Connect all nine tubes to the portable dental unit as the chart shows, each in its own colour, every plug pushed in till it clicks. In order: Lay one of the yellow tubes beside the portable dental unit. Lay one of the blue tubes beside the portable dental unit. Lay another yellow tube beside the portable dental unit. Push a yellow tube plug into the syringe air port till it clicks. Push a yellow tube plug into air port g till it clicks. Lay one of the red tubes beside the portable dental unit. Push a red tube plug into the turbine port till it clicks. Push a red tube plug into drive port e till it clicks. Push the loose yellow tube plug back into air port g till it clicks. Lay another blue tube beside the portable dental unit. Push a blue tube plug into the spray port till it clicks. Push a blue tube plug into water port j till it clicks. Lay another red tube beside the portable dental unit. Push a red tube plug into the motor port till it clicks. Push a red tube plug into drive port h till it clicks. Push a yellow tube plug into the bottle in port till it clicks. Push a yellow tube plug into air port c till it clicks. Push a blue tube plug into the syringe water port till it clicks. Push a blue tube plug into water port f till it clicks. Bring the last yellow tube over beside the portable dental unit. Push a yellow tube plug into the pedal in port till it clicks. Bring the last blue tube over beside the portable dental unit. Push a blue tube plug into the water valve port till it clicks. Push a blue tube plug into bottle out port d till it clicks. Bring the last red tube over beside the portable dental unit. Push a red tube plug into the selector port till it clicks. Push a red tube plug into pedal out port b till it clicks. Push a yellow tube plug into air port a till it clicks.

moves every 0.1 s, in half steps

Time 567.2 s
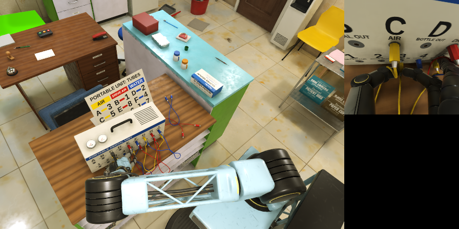C553 R448813389477574563589490545005t500483660i530598674m500511662r470597675e470659295

hold
hold
R497500506
R500500503i500497502r500498501e499494510
R500502503t500513491i500505498m500480486r500506497e499498510
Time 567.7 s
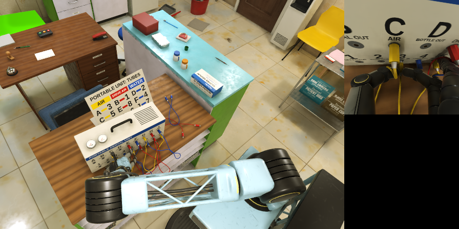C553 R448813389476574563589490545005t500483660i530598674m500511662r470597675e470659294

Rt500505496i500518490m500494494r500517490e497492517
R500500503t500499498i500519488m500504497r500522486
Rt500498498i500519486m500506498r500520486
Ri500517486m500506499r500514489
Rt500497500i500515486r500507494
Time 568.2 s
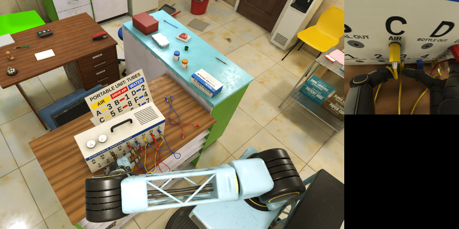C553 R448814389476575562588490547011t500482657i530619661m500516660r470622660e470659296

Ri500513488m500501500
R503498500501498499500
R506498497507496498500
R507498493513494501500
R510498487520492505500i500502498
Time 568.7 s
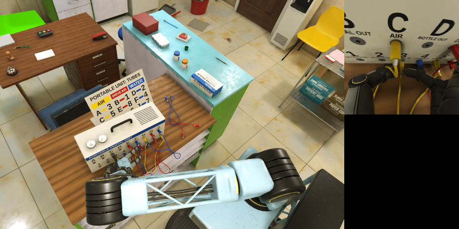C553 R449814389473572564587489549014t500480657i530629652m500517660r470625657e470661293

R514500486524490504500t500501500i500501499
R511502488521492504500i500499500
R505506491516494504500i500496504
R506516497i500495504
R506520500i500497504
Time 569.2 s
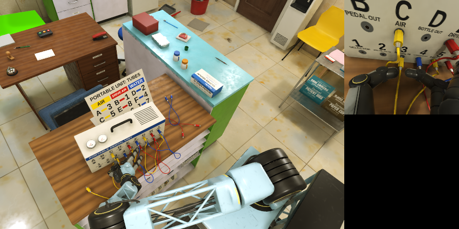C553 R451815386466561572584485552013t500481657i530627654m500517660r470625657e475674278

R503512500
hold
R500500500
Rt500503500m500497500
Rt500501499i500499501m500498499r500500501
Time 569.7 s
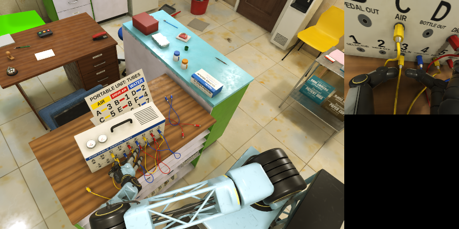C553 R451817386466561572584485552012t500481657i530625656m500517660r470625657e475676278

Rt500506497i500495505m500491495r500495504
Rt500502501i500500501m500498501r500499500
Rt500503499i500499501m500495499r500499501
Rt500507497i500497502m500489495r500501500
R499500504t500499501i500502498m500500501r500505495
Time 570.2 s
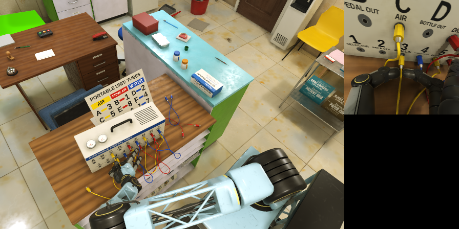C553 R451817386466561572584484552000t500486656i530621660m500509657r470621661e475676278

R495500509i500505496m500504503
R495498511t500502500i500504496m500496499r500501499
R493498513t500508496i500499501m500486493r500494505
R492496511t500514492i500492506m500478486r500492506
R492496514m500479486r500492506
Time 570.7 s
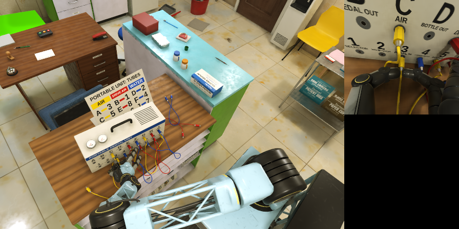C553 R450817388466561572584484552000t500486656i530620661m500509659r470619662e474676280

R492498517i500492506r500492506
R490498519501500501500i500492505r500492505
R489498520i500492505r500492505
Ri500492505m500480488r500492505
Ri500492505r500492505
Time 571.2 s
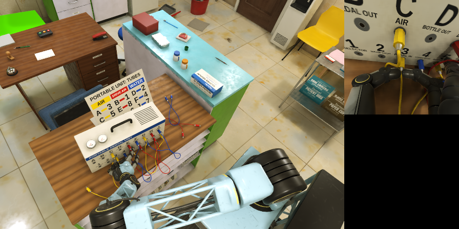C553 R449817389466561572583484553000t500487655i530608669m500508657r470610668e474676281

Rt500512494i500492505r500492505
Ri500492504r500492505
Ri500493504r500492505
Ri500494503r500492504
Ri500494503r500491504
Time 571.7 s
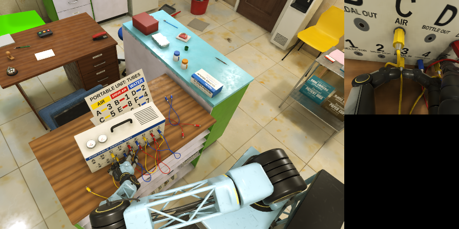C553 R449817389467561572584484552000t500487655i530600674m500508658r470604672e474676280

Ri500495502r500491504
Rr500493504
Ri500496502r500495503
Ri500496502r500494503
Rr500493504
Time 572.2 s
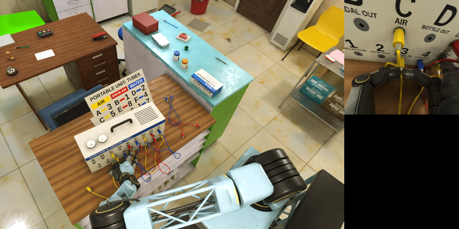C553 R449817389467561572584484552000t500487655i530599674m500508658r470601673e474677280

hold
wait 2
Rr500494503
hold
R492498511r500495502
R495500509t500509496i500504498m500486492r500502499
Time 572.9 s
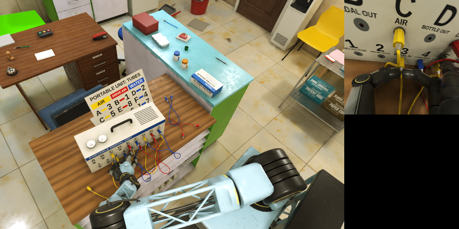C553 R449817389467560572584484552000t500487655i530598675m500508658r470601674e474677280

R497502503t500502500i500512493m500496499r500515491
Rt500494502i500522486m500508502r500516490
Rt500490503i500522485m500513502r500517488
Rt500488503m500514502r500514488
R499500504t500488503i500506494m500508501r500508493
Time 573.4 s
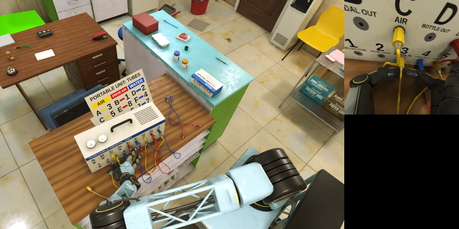C553 R449817389466560572584484552014t500481657i530623659m500519660r470623659e474677280

Rt500493502m500502501r500502498
R501500499t500499500i500502498r500503497e503502491
R508496489t500500499i500503497m500503501r500503497
R517494477i500503497m500503500
R522486463i500505496m500502500
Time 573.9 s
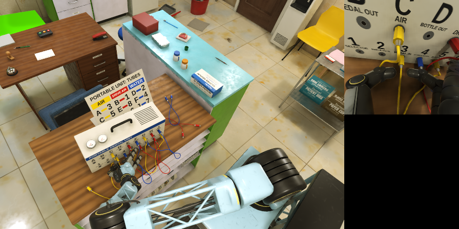C553 R451817387466560572584484552024t500475657i530621661m500523661r470623659e475676278

R523478453t500500501i500503497
R519464449m500499500e515466447
R512448450i500505496
R502430458i500505495
R491418463
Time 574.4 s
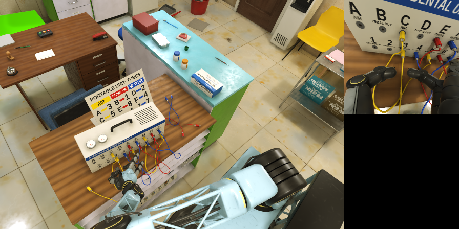C553 R455805373466560572584485553024t500475658i530622660m500523660r470623659e478663266

R480414466i500504496e520418456
R470420462500498500500e527432449
R448450453500492500500e523456459
R431486448501486499500e518488467
R421508444500482500500i500505496e515510470
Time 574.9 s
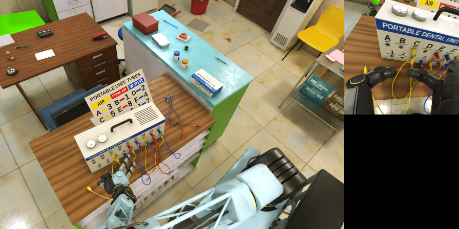C553 R443789362462561570580484558024t500475658i530622660m500523660r470623659e483648256

R421516441500480500500e511518477
R423518442500480500500i500503497e509518479
R424522446500480500500e507526484
R434536459500484500500i500499500e503538491
R450550474499488501500e496552501
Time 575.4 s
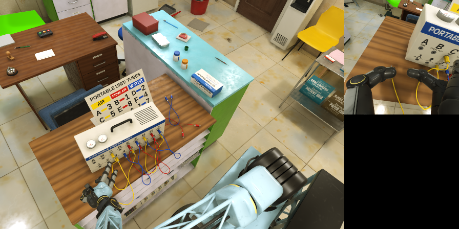C553 R422795347451561562569483570024t500475658i530625657m500522660r470623659e486656250

R469562492
R486568506i500501500
R495560511500498500500i500500501
R497544509i500500501
R499526504
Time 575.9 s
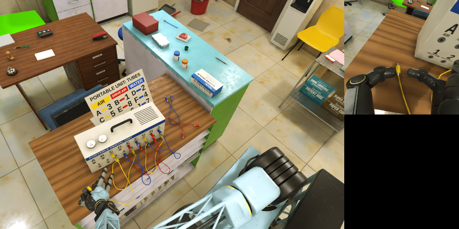C553 R417811347449561561567484572024t500475658i530625657m500522660r470623659e485671253

R501512501
Ri500501499
hold
hold
R499476501t500498500m500502500
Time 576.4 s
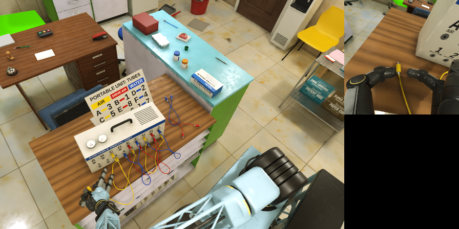C553 R417812347449561561567484573024t500475658i530623658m500522660r470623659e485672254

R499448501
R500426500
R501416501
R499404501499502499500e507406493
R499396501496502496500e513400493
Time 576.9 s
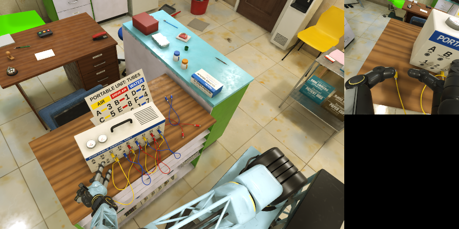C553 R417790347449562560567484573027t500473658i530623658m500524660r470623659e484652254

R501390501496502496500
R501390504497502494500
R504392513496504493500
R512398522494504494500e522396521
R526412542494502494500
